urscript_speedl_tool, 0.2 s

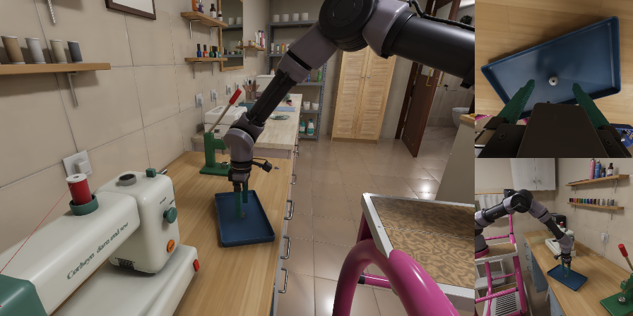R 8 456 690, 0 100 0, 26 0 97, 80. Camera 499, -1 37 93, 100 2 0

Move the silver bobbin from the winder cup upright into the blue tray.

speedl(in_tool([0.000, 0.002, -0.201, 0.01, 0.00, 0.00]), a=5)
rq_move(1)
